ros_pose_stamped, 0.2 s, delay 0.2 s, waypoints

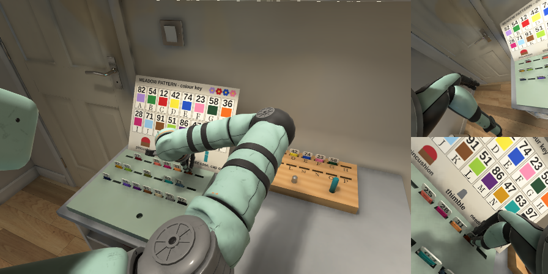R 569 -268 47, 0 0 -100, 83 -56 0, 0, tips 13 33 105, 21 44 106, 5 44 106. L 446 124 344, 0 0 -100, -98 -19 0, 81, tips 13 10 103, 18 -89 104, 3 -90 105. Base. Camera -72 -242 639, 80 -12 -59, -18 -98 -5
right_pose: {position: {x: 0.5686, y: -0.2678, z: 0.0468}, orientation: {x: -0.884, y: -0.468, z: 0.000, w: 0.000}}
right_gripper: {position: 0.0000}
right_thumb: {thumb_x: 0.0129, thumb_y: 0.0328, thumb_z: 0.1053}
right_index: {index_x: 0.0207, index_y: 0.0438, index_z: 0.1061}
right_middle: {middle_x: 0.0052, middle_y: 0.0438, middle_z: 0.1062}
left_pose: {position: {x: 0.4463, y: 0.1237, z: 0.3444}, orientation: {x: -0.770, y: 0.638, z: 0.001, w: 0.002}}
left_gripper: {position: 0.0806}
left_thumb: {thumb_x: 0.0127, thumb_y: 0.0103, thumb_z: 0.1033}
left_index: {index_x: 0.0178, index_y: -0.0890, index_z: 0.1043}
left_middle: {middle_x: 0.0034, middle_y: -0.0895, middle_z: 0.1053}
base: {forward: 0.0000, left: 0.0000, turn_left: 0.000}

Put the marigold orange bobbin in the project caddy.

right_pose: {position: {x: 0.5687, y: -0.2681, z: 0.0495}, orientation: {x: -0.884, y: -0.468, z: 0.000, w: 0.000}}
right_thumb: {thumb_x: 0.0144, thumb_y: 0.0494, thumb_z: 0.0977}
right_index: {index_x: 0.0176, index_y: 0.0358, index_z: 0.1020}
right_middle: {middle_x: 0.0047, middle_y: 0.0363, middle_z: 0.1011}
left_pose: {position: {x: 0.4467, y: 0.1232, z: 0.3442}, orientation: {x: -0.770, y: 0.638, z: 0.001, w: 0.002}}
